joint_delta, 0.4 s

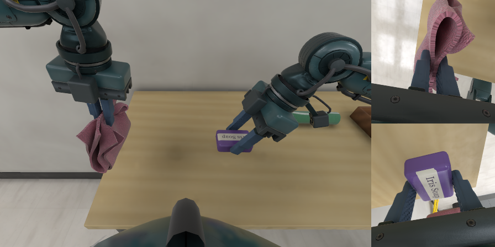R joints 80 55 -68 126 -78 78 -18, 360 -109 154, 0 47 -88, -100 2 1, 50. L joints 119 41 -99 118 -69 97 73, 367 166 206, 1 15 -99, -2 -99 -15, 10. Torso joints 364. Base. Head 0 45. Camera 111 1 445, 71 0 -70, 0 -100 0

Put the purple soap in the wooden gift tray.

R500500500500500500500494 L500501500500500500499495 B500482500 E501500
